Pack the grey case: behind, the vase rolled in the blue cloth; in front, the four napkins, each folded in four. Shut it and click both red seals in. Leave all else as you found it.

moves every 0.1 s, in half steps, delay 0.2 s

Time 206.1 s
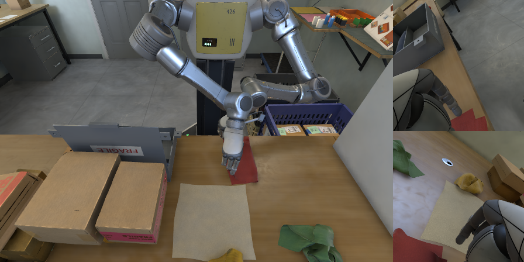C544 R533652362500600500471500404026t514521634i517580636m507547580r489543571e468552405 L536660410517599502598483511018t515473634i516426635m507453580r489456572e631622444

R496518500 L498506502
R498524500 L498508502
R498528502 L498510502
R498528502e510524500 L498508502
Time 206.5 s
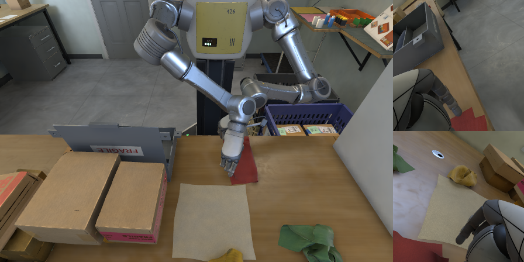C544 R533656362500600500465500406026t514521634i517580636m507547580r489543571e470556405 L536662410517599502598483511018t515473634i516426635m507453580r489456572e631623445

R498526502e508518502 L498508502
R498520502
R498512502 L500504502
hold
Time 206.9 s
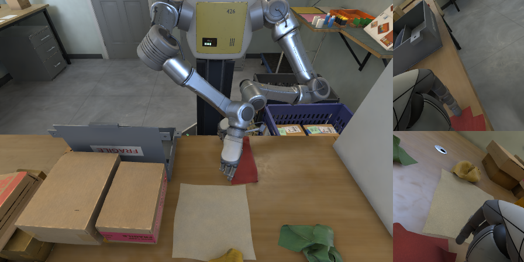C544 R533661362500600500465500406026t514521634i517580636m507547580r489543571e471560406 L536664410517599502598483511018t515473634i516426635m507453580r489456572e630623446

R498500500
Li500499501
hold
Rt500502500i499498500
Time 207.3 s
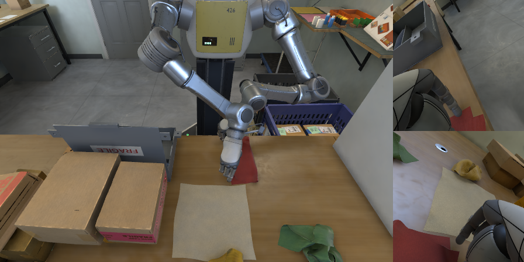C544 R533663362500600500465500406026t514521634i517580636m507547580r489543571e471561406 L536664410516599502598484511017t515473634i516426635m507453580r489456572e630623446

Rt500504499i500495499 Li499498501
Rt500501500i500498500
Ri500499500
R500498502t500503500i500496500m500500499r500500499 L500504502i500497500
Rt500500501i500499500m499500500r500500501
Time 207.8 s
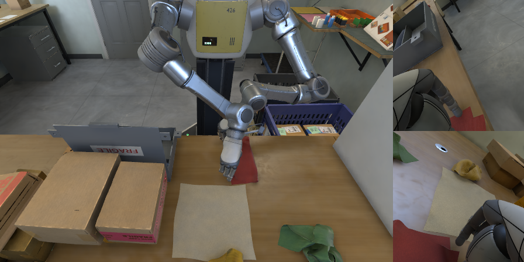C544 R533663362500600500465500406023t514523634i516578636m507547580r489543571e471561406 L536664410516599502598484511017t515473634i516427636m507453580r489456572e630623446

Rt501503500i500498500r500500501
Rt500503500i500497500r500500499 Li500496500
Rt501508498i501491498m500500497r500500497
Rt500502500i499498500m500500501r500500499 Li499496501
Rt500501500i500499500m500500501r500500501
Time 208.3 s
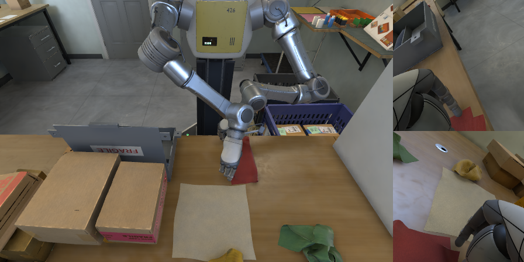C544 R533663362500600500465500406017t515527634i517574635m506547580r489543571e471561406 L536664410516599502598484511018t515473634i517426635m507453580r489456572e630623446

Rt500504499i500496499m501500500r500500499
Rt500501500i500499500m500500501r500500501
Rm500500501
Rt500503500i500497500m500500499r500501500 Li500495501
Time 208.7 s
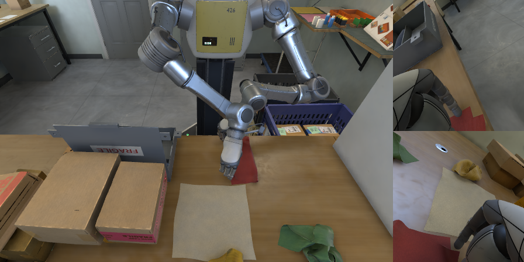C544 R533663362500600500465500406011t515531633i517570635m507547580r489543570e471561406 L536664410516599502598484511017t515473634i516426635m507453580r489456572e630623446

Rt500500501i499500501m500501500r500500501
Rt500502500i500498500r500499500
Rt500499500i499500500m500500501r500500501
Rt500501500i500497499 Li499495501
Rt500505499i501494499m500500499r500500499
Rt500502500i500498500m500500501r500499500
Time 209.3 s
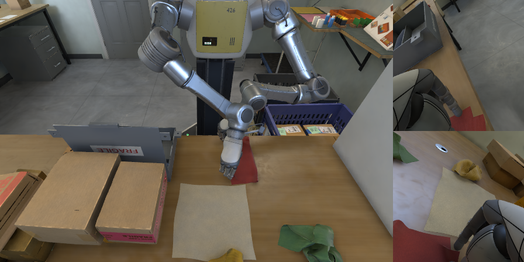C544 R533663362500600500465500406010t516532634i516568635m507547580r489544571e471561406 L536664410516599502598484511018t515473634i516426635m507453580r489456572e630623446

Rm500500501r500499500 Li499494501
Rt500504499i500496499m500500499r500500499
Rt500500501i500501501m499500500r500501500
Rt500501500i500498500
Rt500498501i500501501m500500501
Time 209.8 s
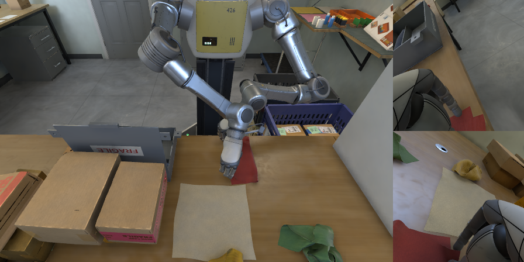C544 R533663362500600500465500406003t516536633i517563635m507547579r489543571e471561406 L536664410516599502598484511018t515473634i516426635m507453580r489456572e630623446

Rt500502500i500498500
hold
Rt501507498i501493498m500500498r500500498
Rt500502500i500499500m500501500r500499500 Li499493501
Rt500501500i500498500
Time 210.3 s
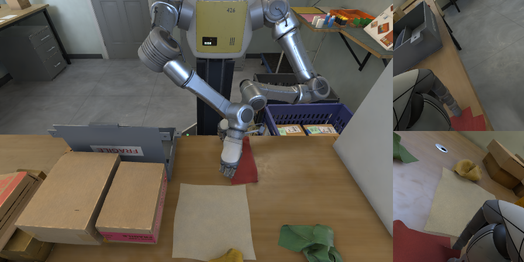C544 R533663362500600500465500406000t517538634i517561635m507547580r489544571e471561406 L536664410516599502598484511018t515473634i516426635m507453580r489456572e630623446

Rt500504499i501496499m500500499r500500499
Rt501509497i502490496m500500496r500500497
Rt500509498r500500497
Rt500507498m500500497r500500497
Rt500506498m500500497r500500497
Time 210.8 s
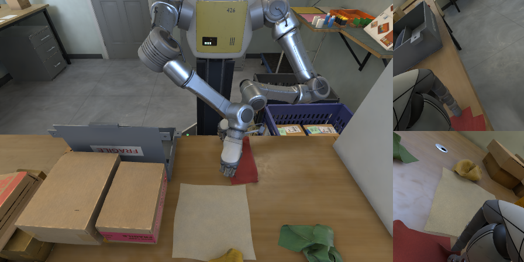C544 R533663362500600500465500406000t517543633i518556634m507548577r489543569e471561406 L536664410516599502598484511018t515473634i516426635m507453580r489456572e630623446

Rt500505498i501493498m500500497r500500497
Rt500505498m500500497r500501497
Rt500506498m500500497r500501497
Rt500507498m500500497r500501497 Li499492501
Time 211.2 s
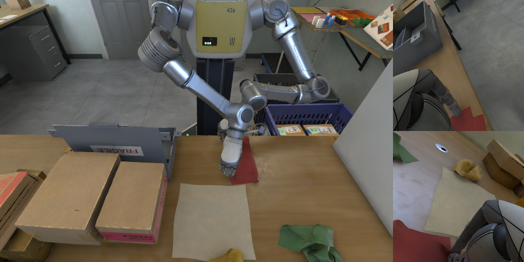C544 R533663362500600500465500406000t517543633i518556634m507548573r489543565e471561406 L536664410516599502598484511018t515473634i516426635m507453580r489456572e630623446

Rt500507498m500500497r500501498
Rt500507498m500500497r500501498
Rt500507498m500501498r500502499
Rt500507498
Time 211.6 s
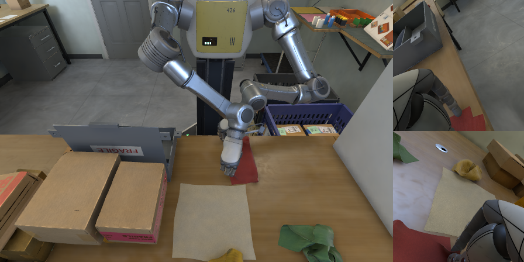C544 R533663362500600500465500406000t517543633i518556634m507548570r489545561e471561406 L536664410516599502598484511018t515473634i516425635m507453580r489456572e630623446

R496498500t500507498i501493498 Li500493501
R494498496t500507498
R492500494t500508497i501492497
R492500492t500508497
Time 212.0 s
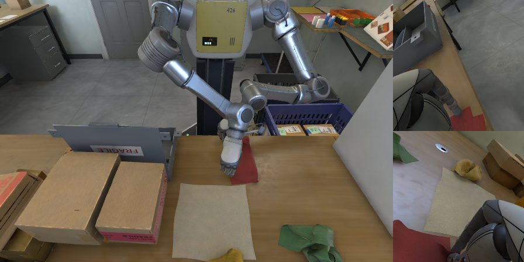C544 R533663361500600500465500406000t517543633i518556634m507549568r489546561e471561406 L536664410516599502598484511018t515473634i516425635m507453580r489456572e630623446

R492500488t500508497 Li499493501
R494500486t500508497
R496502488t500508497
R498502488t500508497
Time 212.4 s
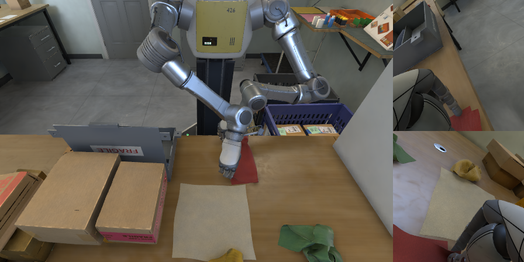C544 R531663359500600500465500406000t517543633i518555634m507549568r489546561e470561406 L536664410516599502598484511018t515473634i516425635m507453580r489456572e630623446

R500502488t500508498
R502502490t500508498
R502502492t500508497
R500500494t500508497 Li499493501
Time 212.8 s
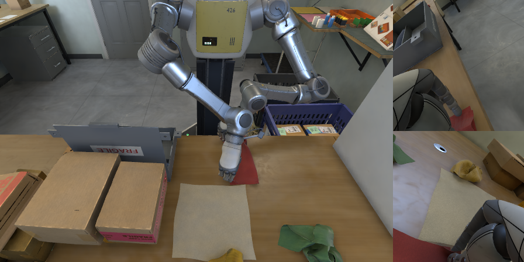C544 R532664356500600500465500406000t517544633i518556634m507549568r489546561e471563406 L536664410516599502598484511018t515473634i516425635m507453580r489456572e630623446

Rt500508497
Rt500508497
Rt500508497
Rt500508497
Rt500508498
R498498498498500500500t500504499i501496499m500500502r500499502
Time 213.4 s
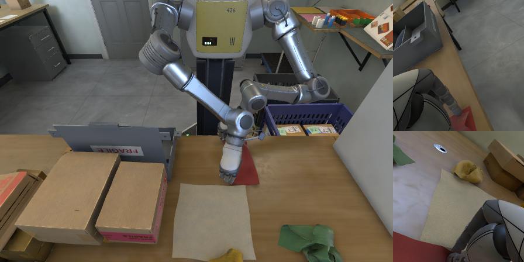C544 R532664355500600500465500406000t517543633i518556634m507549568r489546561e471563406 L536664410516599502598484511018t515473634i516425635m507453580r489456572e630623446

R496498494496500502500t500499500i500502500m500499504r500498507
R496498492496500502500t499492501i499509501m500498510
R496496492494500502500t499496501i499505501m500499506r500499506
R496496494t499494501i499507501r500499505
R496498494496500500500t499498500i499503500m500500502
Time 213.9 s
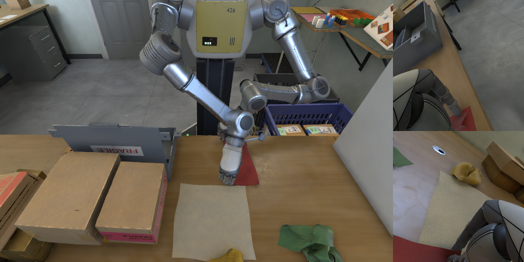C544 R531664353498600497465496406000t517538634i517562635m507547577r489544568e472563406 L536664410516599502598484511018t515473634i516425635m507453580r489456572e630623446

R494498492496500502500t499495500i499505500m500499504e508498500
R494498492496500502500t500499500i500501500m500500502
R496498492t500497500i500503500m500500502
R494498492498500500500t500499500
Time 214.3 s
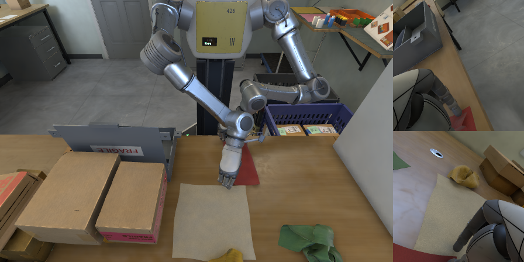C544 R530664351497600494465494406007t516534634i517567635m507547580r489543571e473563406 L536664410516599502598484511018t515473634i516425635m507453580r489456572e630624446

R494498492t499496500i499505500
R494498492t500499500i500502500
R496500492t499496500i499504500
R496500494t499494500i500506500 Li498493501
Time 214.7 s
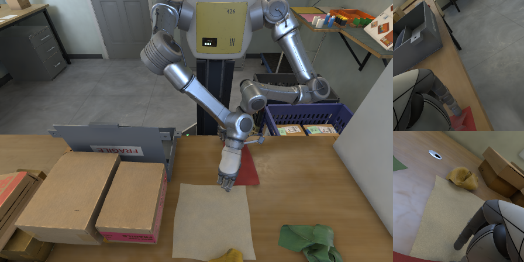C544 R530664349497600493465493407011t515531634i517570635m507547581r489543571e472563406 L536664410516599502598483511018t515473634i516425635m507453580r489456572e630624446

R496498496t499492500i500508500
Ri500506500
hold
Li499494501
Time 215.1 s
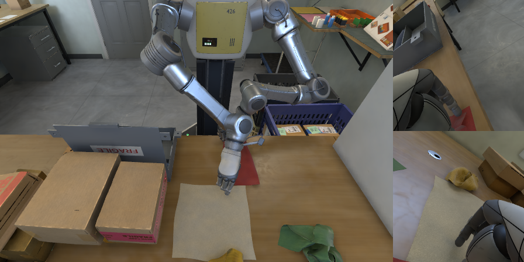C544 R529664348497600493465493407022t514524634i517578635m507547581r489543571e472564406 L536664410516599502598484511018t515473634i516425636m507453580r489456572e630624446

Rt500499500
R498492502 L500496502i500494501
R498484502t500499500i500501500 L500488502
R500474502t500499500 L500476502
R500468504t500499500i500501500 L502466502i500504499
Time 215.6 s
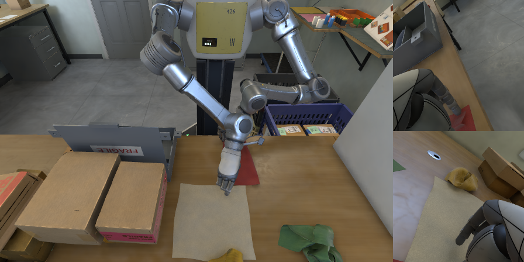C544 R529662347497600493465493407024t514523634i517579635m507547581r489543571e472563406 L536663410517599502598483511021t515473634i516420637m507453580r489456572e631623445

R498466502t500498500i500502500 L504462502i500506499
R498468502e498476500 L508462500
R500472504502496500500e498474500 L520466496500494502500
R502476508502494500500 L536470492500488504500
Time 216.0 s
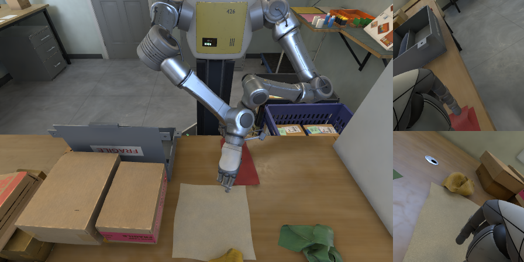C544 R529656348497600493465493407027t514521634i517581635m507547581r489543571e471558405 L537655410517599502598483511019t515473634i516424636m507453580r489456572e632620443

R504480514502492500500 L560474490500486506500i500501500
R506478518502492498500 L578474482498484506500
R510482524502492498500 L592478477498484506500
R512486528502490500500 L598480473498484504500
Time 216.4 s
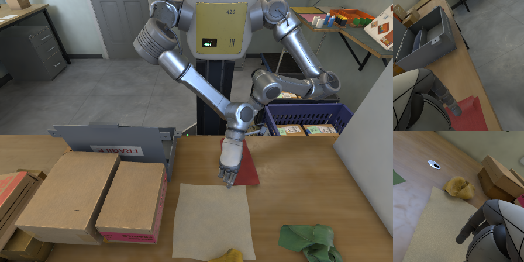C544 R530651350498600495470494405027t514521634i517581635m507547581r489543571e469553405 L549650407512599502597487521018t515473634i516425636m507453580r489456572e643616448

R512492530504490500500 L598482471498484504500e562462550
R512494534504490498500 L592482471498484504500e552466548
R516496542502488498500 L584482469498482506500
R520498554502484500500e500496500 L576482466498478506500
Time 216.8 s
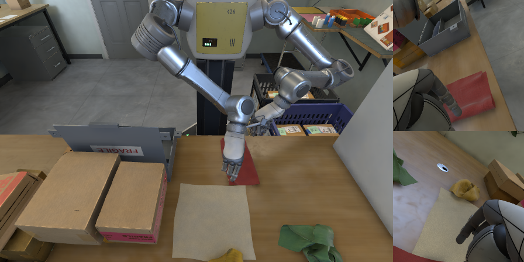C544 R534649356499600497477496403027t514521634i517581635m507547581r489543571e468551405 L570646400508600502594492533018t515473634i516425636m507453580r489456572e658607459

R524500566502482500500e504494500 L574484464496478504500
R526502574502482500500e508496500 L574484462496478504500
R528504574504484500500e512498500 L564486464496482504500
R526504570504486500500e514500500 L554490466496484504500
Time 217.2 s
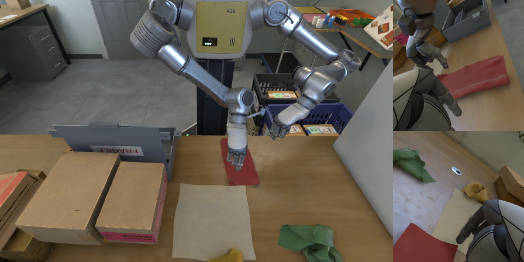C544 R539650369499600497490497401027t514521634i517581635m507547581r489543571e468549405 L587642392503600501588497548018t515473634i516425636m507453580r489456572e665601467

R520504556502490500500 L542492472498488502500
R514502540502494500500 L528494482498492502500
R506500522 L512494492
L502498500500498500500
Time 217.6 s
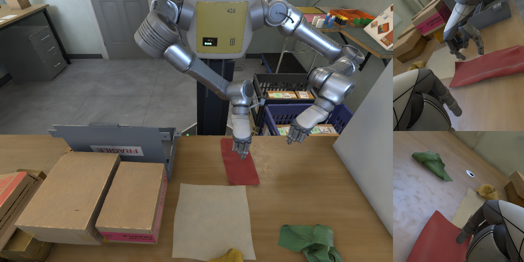C544 R544650381499600499498499400027t514521634i517581635m507547581r489543571e471550405 L596641386500600500583500556018t515473634i516425636m507453580r489456572e667598470

L498498502
hold
hold
hold
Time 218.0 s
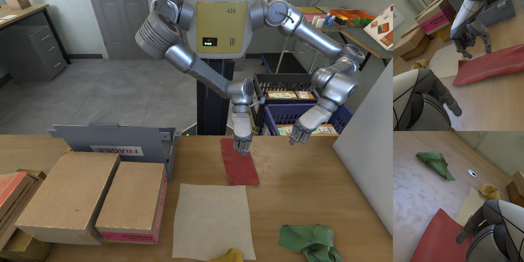C544 R545651382499600500498500400027t514521634i517581635m507547581r489543571e471550405 L597641385500600500583500556018t515473634i516425636m507453580r489456572e668598470

R498508502
R496518502
R494528500500498498500
R494532500e502524498
R494536500
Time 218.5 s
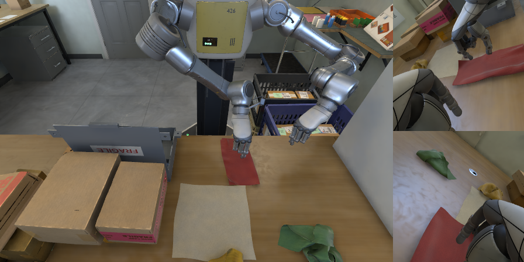C544 R544654382500600500498500400027t514521634i517581635m507547581r489543571e471553405 L597641385500600500583500556018t515473634i516425636m507453580r489456572e668598470

R494536500
R496530500498498500500
R496524502
R498516502
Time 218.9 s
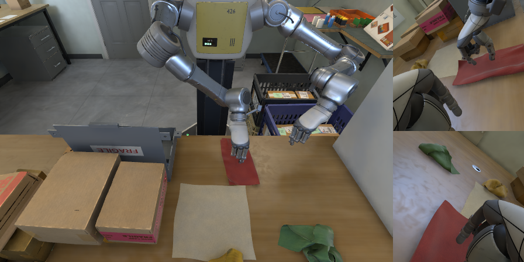C544 R543661382500600500499500400027t514521634i517581635m507547581r489543571e471559405 L597641385500600500583500556018t515473634i516425636m507453580r489456572e668598470

R498512502
hold
R498502502
hold
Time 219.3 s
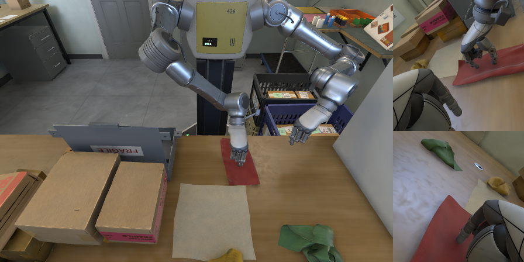C544 R543665382500600499499499400027t514521634i517581635m507547581r489543571e471562406 L597641385500600500583500556018t515473634i516425636m507453580r489456572e668598470

hold
R498502500t500501500i500499500
R498502498t500506499i500495499m500500498r500500499
R498502496t501511499i501491499m500500496r500500497
R498502496t501513498i501490498
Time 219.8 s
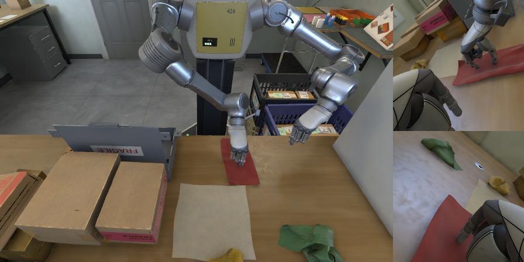C544 R543665381500600499500499400026t514521634i517580635m507547580r489543571e471562406 L597641385500600500583500556018t515473634i516425636m507453580r489456572e668598470

R498502496t501511498i501491499m500500497r500500497
R498502496t500508498i500493499m500500497r500500497
R498500496t500506499m500500497r500500497
R498500498t500505499i500496499m500500497r500500497
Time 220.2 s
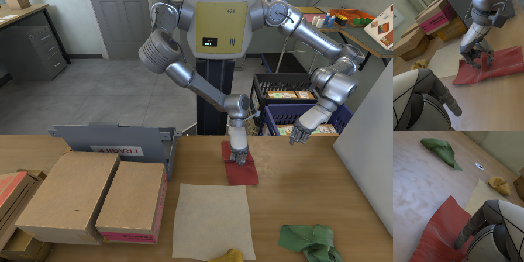C544 R543665380500600499500499400008t516534632i518568634m507547575r489544567e471562406 L597641385500600500583500556018t515473634i516425636m507453580r489456572e668598470

R498500498t499504500i500496500m500500497r500501497
R498500498t499504500m500500497r500501497
R498500496t499504500i500497500m500500497r500501497
Rt499504499i500496499m500501497
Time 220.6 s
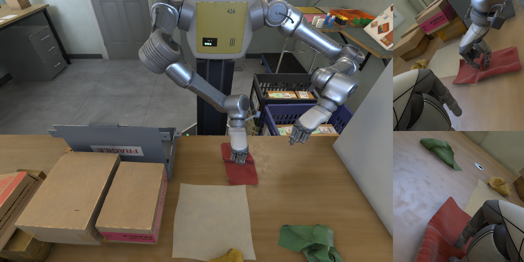C544 R543665379500600499500499400000t517539632i518564633m507547571r489544563e471562406 L597641385500600500583500556018t515473634i516425636m507453580r489456572e668598470

Rt499504499i500496499r500501498
R498500500t499502500i500498500m500501499r500502499
Rt499499501i500501501e508496500
Rt499498501i500502501m500500501r500500501
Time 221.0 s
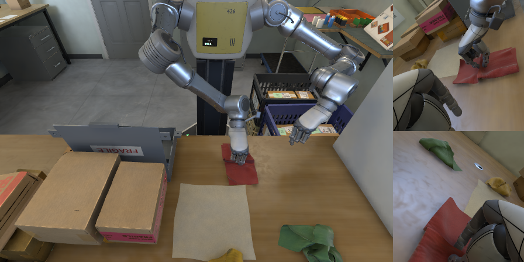C544 R543665379500600499500499400000t517541632i518561633m507548568r489546560e471562406 L597641385500600500583500556018t515473634i516425636m507453580r489456572e668598470

Rt499498501m500500502r500499502
Rt499497501i499503501m500500504r500499503
Ri499503501m500499504r500499504
Rt499496501i499503501m499499504r500499504
